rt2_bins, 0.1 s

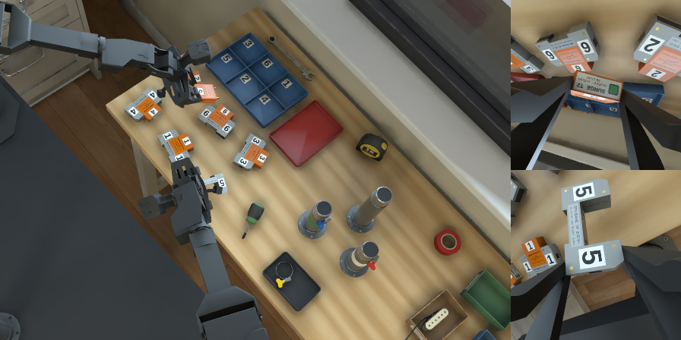R 311 -68 80, 32 20 -93, -35 -88 -31, 48. L 485 119 91, 45 -33 -83, 46 88 -10, 45. Camera -3 -383 1352, 33 19 -93, 71 -70 11

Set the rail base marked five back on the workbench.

0 131 129 123 114 105 155 112 141 133 128 130 123 144 122
